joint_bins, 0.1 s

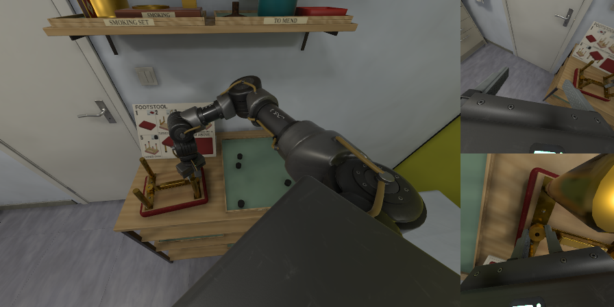R joints 89 25 -108 96 -72 -3 157, 523 -198 898, 1 -1 -100, -6 100 -1, 31. L joints 2 108 27 138 -55 -6 -47, 473 393 1266, 79 -17 -59, -27 -96 -9, 110. Torso joints 786. Base. Head -41 46. Camera 111 -53 1483, 52 -45 -72, -66 -76 0

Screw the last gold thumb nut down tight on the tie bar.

128 128 128 128 128 128 128 106 128 128 128 128 128 128 128 255 128 128 128 128 128 128
